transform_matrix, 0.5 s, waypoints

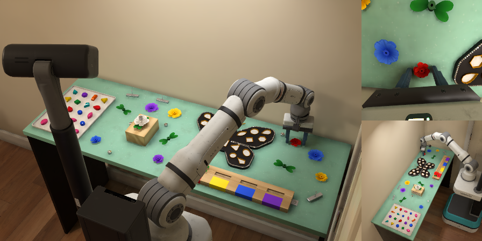R 702 -245 15, 0 -1 -100, -19 98 -1, 53. Base. Camera -612 -449 1267, 66 36 -66, 44 -90 -5
matrix: -0.982 -0.190 -0.002 0.702 -0.190 0.982 -0.013 -0.245 0.005 -0.012 -1.000 0.015; gripper: 0.053
base: 0.000 0.000 0.000

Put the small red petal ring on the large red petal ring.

matrix: -0.981 -0.192 -0.001 0.703 -0.192 0.981 -0.010 -0.245 0.003 -0.010 -1.000 0.015; gripper: 0.030
